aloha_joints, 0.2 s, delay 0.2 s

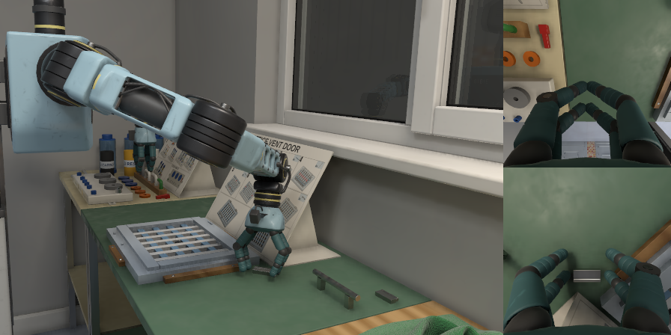R joints 63 49 -87 92 71 -87 -89, 433 -273 22, -17 -17 -97, -70 72 0, 52, tips 18 -34 131, 19 34 131, -19 34 131, -19 -34 131. L joints 91 93 -105 125 -98 79 -58, 352 376 135, 0 0 -100, 0 -100 0, 0, tips 19 6 130, 19 -7 130, -19 -9 130, -19 4 131. Torso joints 687. Base. Camera -47 -1134 421, 46 87 -18, 89 -46 3
[1.597, 1.623, -1.831, 2.175, -1.705, 1.378, -1.010, 0.00, 0.019, 0.006, 0.130, 0.019, -0.007, 0.130, -0.019, -0.009, 0.130, -0.019, 0.004, 0.131, 1.094, 0.857, -1.524, 1.613, 1.243, -1.513, -1.546, 0.46, 0.018, -0.034, 0.131, 0.019, 0.034, 0.131, -0.019, 0.034, 0.131, -0.019, -0.034, 0.131, 0.687, 0.000, 0.000, 0.000]

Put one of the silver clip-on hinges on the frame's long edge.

[1.596, 1.621, -1.831, 2.173, -1.705, 1.378, -1.010, 0.00, 0.019, 0.005, 0.130, 0.019, -0.003, 0.129, -0.019, -0.005, 0.129, -0.019, 0.001, 0.129, 1.088, 0.854, -1.526, 1.607, 1.237, -1.503, -1.546, 0.45, 0.018, -0.032, 0.131, 0.019, 0.031, 0.131, -0.019, 0.031, 0.131, -0.019, -0.031, 0.131, 0.687, 0.000, 0.000, 0.000]
